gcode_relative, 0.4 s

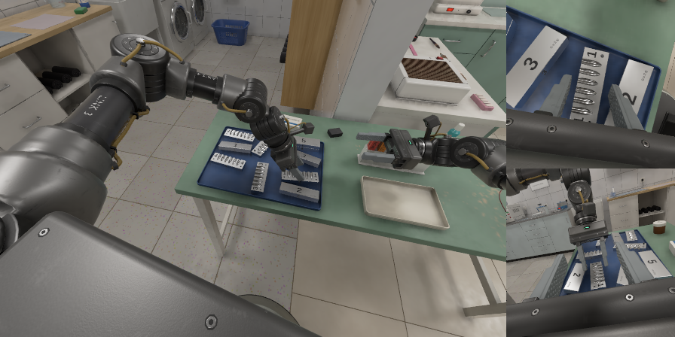R 615 -101 163, -26 97 0, 97 26 0, 68. L 562 47 48, 15 -52 -84, -96 -28 1, 52. Camera 121 29 565, 58 24 -78, 38 -93 0

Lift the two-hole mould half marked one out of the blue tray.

T2 G91 G1 X3.7 Y-0.7 Z-21.2
